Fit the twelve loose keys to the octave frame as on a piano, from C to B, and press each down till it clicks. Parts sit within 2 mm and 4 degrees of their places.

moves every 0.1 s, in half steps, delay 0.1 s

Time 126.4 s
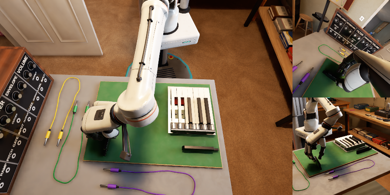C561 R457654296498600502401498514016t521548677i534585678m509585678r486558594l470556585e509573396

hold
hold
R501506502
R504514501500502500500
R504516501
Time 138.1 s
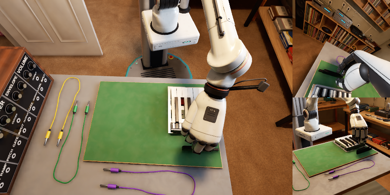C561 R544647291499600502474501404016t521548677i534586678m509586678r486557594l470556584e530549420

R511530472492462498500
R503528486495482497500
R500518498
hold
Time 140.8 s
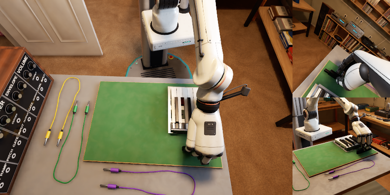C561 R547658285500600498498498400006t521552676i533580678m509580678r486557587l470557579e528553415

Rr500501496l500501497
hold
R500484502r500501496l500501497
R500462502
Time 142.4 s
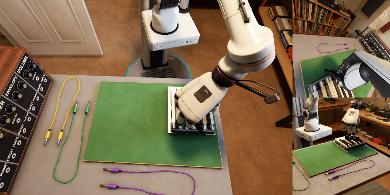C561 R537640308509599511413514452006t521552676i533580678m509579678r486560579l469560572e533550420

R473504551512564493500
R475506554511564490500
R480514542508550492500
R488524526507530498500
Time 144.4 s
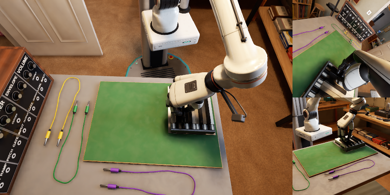C561 R531648319510599511401510505006t521552676i533580678m509580678r486560579l469560572e533555414

R508508508491498519500
R508504510486500515500
R504498509487500509500
hold
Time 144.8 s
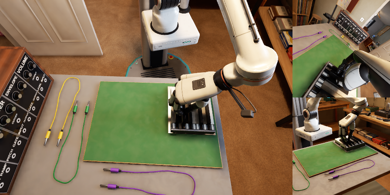C561 R533650320498600503400498504006t521552676i533580678m509580678r486560579l469560572e537554415

hold
hold
Rt501507498i500497499m500496498
Rt499500500i500499500m500499500
Rt500499500i500501500m500501500
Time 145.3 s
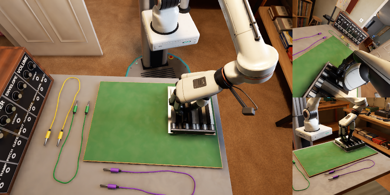C561 R533649320497600502400497504006t521552676i534580678m509580678r486560579l469560572e537553417

Rt500498500i500502500m500502500
Rt500498500i500502500m500502500
Rt500497500i500503500m500503500
Rt500496500
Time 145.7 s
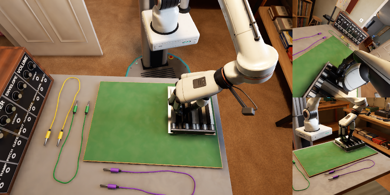C561 R532649320497600502400497504010t521551676i534582678m509582678r486560579l469560572e537553417

hold
Rt500495501
Rt500495501i500502500
R500496502
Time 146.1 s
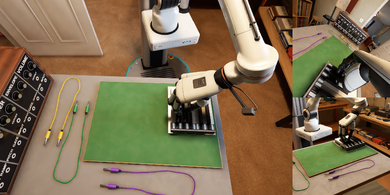C561 R532649320497600502400497504012t521550675i534583678m509584678r486560579l469560572e537553417

R500490502t500495501r501500500l499500500
R501482502499500498500t500495501
R504478501499502494500t500497501m500501500r500499501l500499501
R510482502499506485500t500502500r499500505l502496504
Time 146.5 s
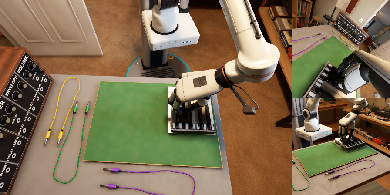C561 R533648320498600502400498504018t521546676i534585678m509584678r486560579l468560572e537553417

R518492502498508475500r499498505l501498504
R516502502498508475500r500498510l502498508
R508512502l501499506
R500520502499500496500r500499506l501500503
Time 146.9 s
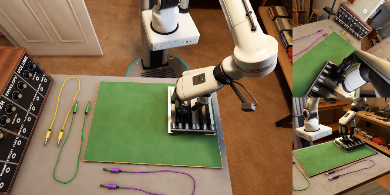C561 R537646320512599501401512509017t521547676i534585678m509585678r486558586l469557577e535551418

R493520502r500500503l500500502
R489516503r500500503l500500503
R489522503
R493524504i501505502l501500502
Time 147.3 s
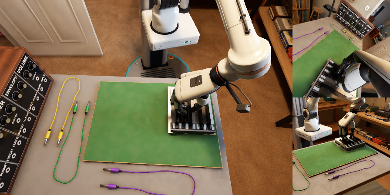C561 R536649320514599500401514509013t521547676i533581677m509582677r486557593l469556582e534551418

Ri502508503m500505502
Ri502511504m500507503
Ri502513504m500508503
Ri503514504m500509503
R499506504t500495500i503522504m501516503
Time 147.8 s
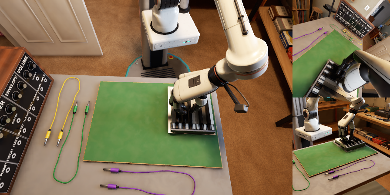C561 R535649320513599499401513509011t521548676i532578675m508581676r486557594l470556584e534551418

R499484504t500489500i503530504m501523503
R497454505t500484500i502531503m500525502
R501420506i500515500m500515500
R511404515i499499499m500501499
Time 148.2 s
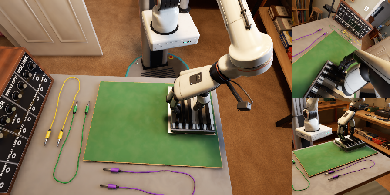C561 R535643320514599500401514509051t521535676i535609679m509606679r486557594l470556584e534550420

R524408526i499493499m500494499
R541426543i499493499
R556450559
R566476569
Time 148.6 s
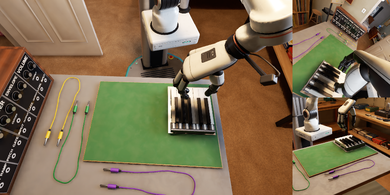C561 R542625327514599499401514509051t521531676i534603678m509603678r486557594l470556584e534546426

R569492572i500499500
R559498562
R543500545
R521500526
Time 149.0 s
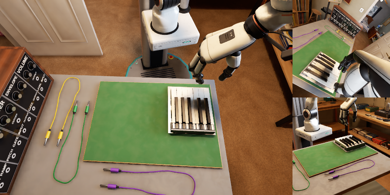C561 R555623340513599499401513509050t521531676i534602678m509603678r486557594l470556584e536542436

R507500512
hold
hold
hold
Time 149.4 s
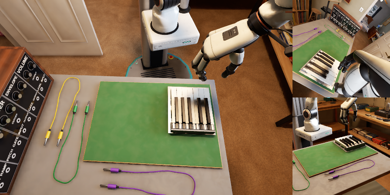C561 R557623342513599500401513509050t521531676i534602678m509603678r486557594l470556584e536542437

hold
hold
hold
hold
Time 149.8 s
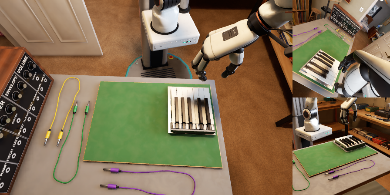C561 R557623342514599500401513509050t521531676i534602678m509603678r486557594l470556584e536542437

hold
hold
hold
hold
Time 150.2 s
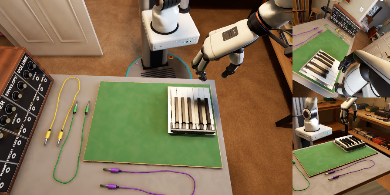C561 R557623342514599500401513509050t521531676i534602678m509603678r486557594l470556584e536542437

done
